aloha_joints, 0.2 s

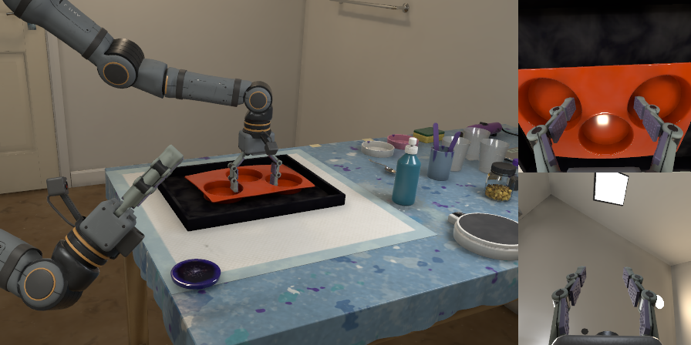R joints 22 -1 53 144 -74 18, 621 -78 279, 48 56 67, -42 82 -38, 64. L joints 37 26 43 21 -84 -64, 557 459 22, 0 -1 -100, -71 -70 0, 96. Torso joints 748. Camera 955 -674 531, -30 88 -37, 94 34 5
[0.651, 0.454, 0.751, 0.365, -1.458, -1.119, 0.91, 0.376, -0.018, 0.916, 2.505, -1.289, 0.310, 0.60, 0.748]

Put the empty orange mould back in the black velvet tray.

[0.648, 0.463, 0.788, 0.371, -1.492, -1.111, 0.91, 0.376, -0.018, 0.916, 2.505, -1.289, 0.310, 0.60, 0.748]
